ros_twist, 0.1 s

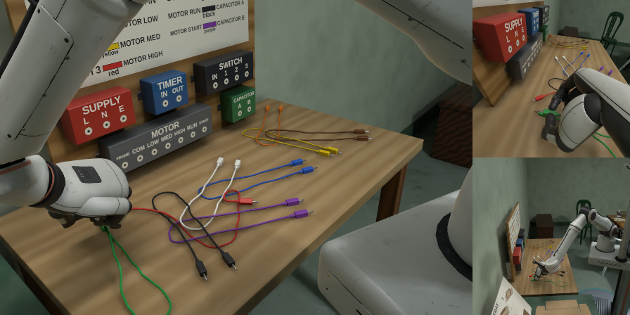R 562 415 59, 47 11 -88, 24 -97 1, 0, tips 25 52 154, 27 79 157, 9 64 89, -14 62 79, -31 60 72. Base. Camera -104 423 497, 79 -37 -48, -44 -90 -4

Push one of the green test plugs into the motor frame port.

twist: {linear: {x: 0.086, y: -0.191, z: 0.063}, angular: {x: -0.03, y: -0.14, z: 0.14}}
gripper: {position: 0.000}
thumb: {thumb_x: 0.010, thumb_y: 0.021, thumb_z: 0.000}
index: {index_x: 0.011, index_y: -0.020, index_z: -0.009}
middle: {middle_x: 0.000, middle_y: 0.000, middle_z: 0.000}
ring: {ring_x: 0.000, ring_y: 0.000, ring_z: 0.000}
little: {little_x: 0.000, little_y: 0.000, little_z: 0.000}
cmd_vel: {linear: {x: 0.000, y: 0.000}, angular: {z: 0.00}}
